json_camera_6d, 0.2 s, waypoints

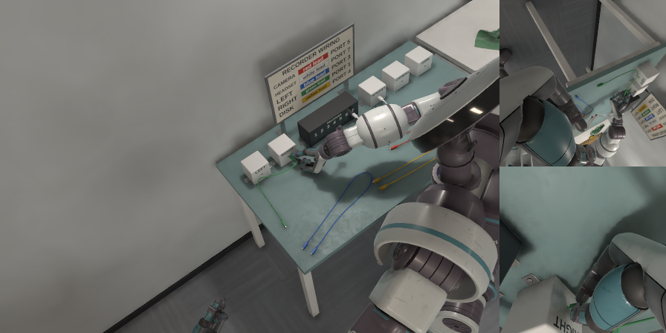R 193 -34 1900, -82 -12 56, 27 78 56, 0, tips 24 44 154, 24 69 155, 9 56 78. L -95 430 1412, 43 -90 5, -37 -22 -90, 11, tips 21 -36 153, 23 -80 155, 9 -54 93. Base. Camera 1560, -19 -59 -79
{"right": {"position": [0.193, -0.034, 1.900], "rotation": [0.502, -0.610, 0.613, 0.268, 0.783, 0.561], "gripper": 0.000, "thumb": [0.024, 0.044, 0.154], "index": [0.024, 0.069, 0.155], "middle": [0.009, 0.056, 0.078]}, "left": {"position": [-0.095, 0.430, 1.412], "rotation": [-0.826, -0.368, 0.427, -0.367, -0.223, -0.903], "gripper": 0.011, "thumb": [0.021, -0.036, 0.153], "index": [0.023, -0.080, 0.155], "middle": [0.009, -0.054, 0.093]}, "base": [0.000, 0.000, 0.000]}

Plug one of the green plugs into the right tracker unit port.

{"right": {"position": [0.191, -0.033, 1.901], "rotation": [0.502, -0.610, 0.612, 0.268, 0.783, 0.561], "gripper": 0.000, "thumb": [0.025, 0.053, 0.151], "index": [0.026, 0.060, 0.152], "middle": [0.009, 0.056, 0.078]}, "left": {"position": [-0.095, 0.431, 1.411], "rotation": [-0.826, -0.368, 0.427, -0.367, -0.223, -0.903], "gripper": 0.011, "thumb": [0.021, -0.036, 0.153], "index": [0.023, -0.080, 0.155], "middle": [0.009, -0.054, 0.092]}, "base": [0.000, 0.000, 0.000]}
